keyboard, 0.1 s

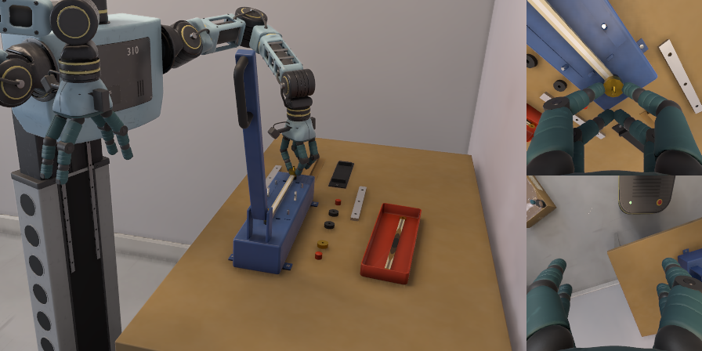R -270 336 854, 0 100 0, 57 0 82, 112, tips 19 -66 131, 19 66 131, -19 66 131, -19 -66 131. L 111 541 1378, 7 100 5, -57 0 82, 18, tips 20 16 131, 19 -18 131, -19 -7 128, -19 7 128. Base. Camera 640, 1 38 92, 100 -3 0

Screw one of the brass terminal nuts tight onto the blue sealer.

L> x15
